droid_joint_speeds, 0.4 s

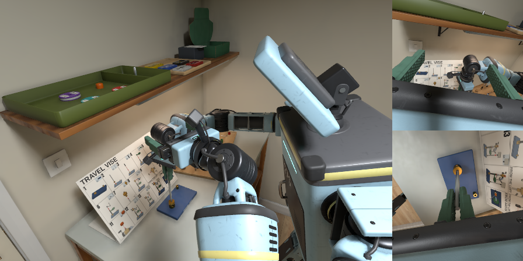R joints 95 19 -74 76 -101 101 -14, 545 -106 193, 0 0 -100, 93 -36 0, 9. L joints 95 52 -46 132 56 -53 -133, 450 104 526, 73 -67 -7, -68 -74 1, 110. Torso joints 495. Base. Camera 310 551 782, 14 -87 -48, -99 -15 -4

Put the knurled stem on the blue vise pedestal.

[-0.07, -0.01, 0.11, 0.01, -0.08, 0.07, 2.13, 1.00, 0.00, 0.00, 0.00, 0.00, 0.00, 0.00, 0.00, 0.00, 0.000, 0.000, 0.000, 0.000]
